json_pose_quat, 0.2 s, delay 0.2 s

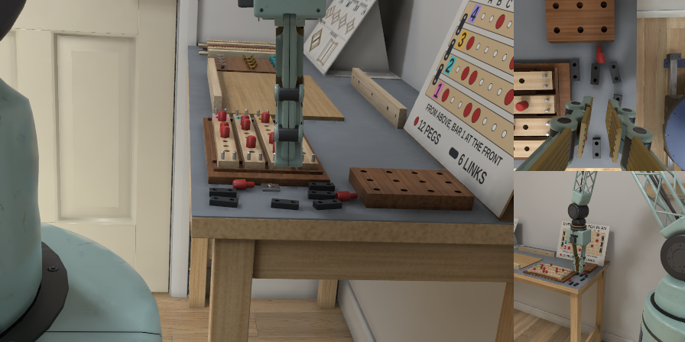R 577 -291 74, 1 -7 -100, -99 16 -2, 21. Camera -285 -147 327, 94 -12 -32, -10 -99 6
{"arm": {"position": [0.577, -0.291, 0.074], "rotation": [0.017, 0.647, -0.762, 0.030], "gripper": 0.021}}

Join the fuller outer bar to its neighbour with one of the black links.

{"arm": {"position": [0.552, -0.289, 0.068], "rotation": [0.000, 0.639, -0.769, -0.001]}}
